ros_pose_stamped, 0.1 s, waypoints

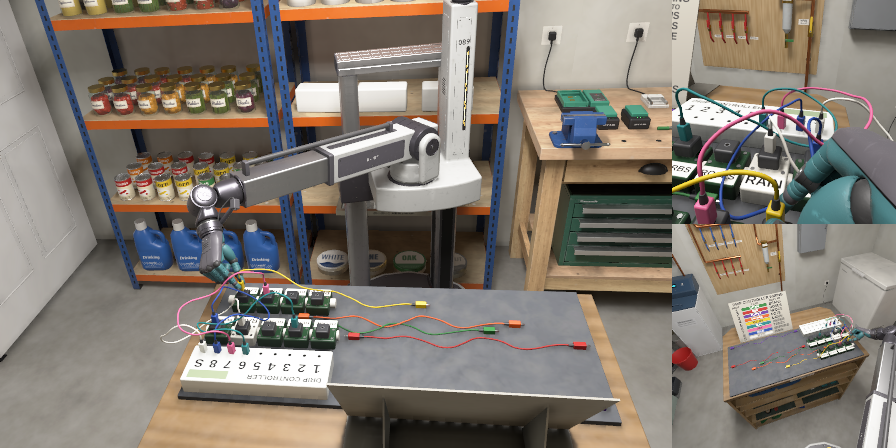R 586 -535 90, 25 54 -81, 93 -35 5, 0, tips 15 43 121, 15 64 122, 7 33 71, -8 29 64, -17 31 56. Base. Camera 1678 -334 925, -84 4 -54, 9 99 -7
pose: {position: {x: 0.5860, y: -0.5349, z: 0.0904}, orientation: {x: -0.777, y: -0.547, z: -0.269, w: 0.157}}
gripper: {position: 0.0000}
thumb: {thumb_x: 0.0154, thumb_y: 0.0426, thumb_z: 0.1212}
index: {index_x: 0.0155, index_y: 0.0638, index_z: 0.1224}
middle: {middle_x: 0.0067, middle_y: 0.0329, middle_z: 0.0710}
ring: {ring_x: -0.0076, ring_y: 0.0291, ring_z: 0.0643}
little: {little_x: -0.0168, little_y: 0.0310, little_z: 0.0565}
base: {forward: 0.0000, left: 0.0000, turn_left: 0.000}

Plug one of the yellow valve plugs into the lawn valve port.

pose: {position: {x: 0.5860, y: -0.5338, z: 0.0859}, orientation: {x: -0.778, y: -0.546, z: -0.268, w: 0.159}}
gripper: {position: 0.0007}
thumb: {thumb_x: 0.0208, thumb_y: 0.0759, thumb_z: 0.1003}
index: {index_x: 0.0225, index_y: 0.0291, index_z: 0.1079}
middle: {middle_x: 0.0066, middle_y: 0.0326, middle_z: 0.0705}
ring: {ring_x: -0.0080, ring_y: 0.0292, ring_z: 0.0633}
little: {little_x: -0.0168, little_y: 0.0310, little_z: 0.0573}
base: {forward: 0.0002, left: 0.0004, turn_left: 0.000}
